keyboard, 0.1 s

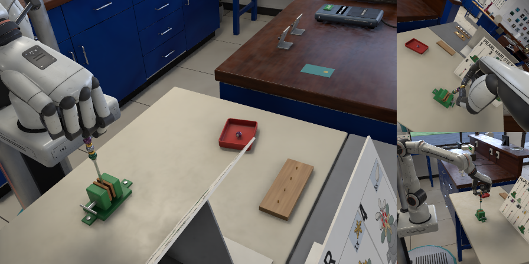R -239 393 518, 0 100 3, 90 1 -43, 0, tips 24 51 154, 26 81 156, 9 62 94, -14 58 83, -30 58 75. Camera 579, -5 61 79, 100 8 0

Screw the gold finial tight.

> a1 w1 e5 little 0 1 -2
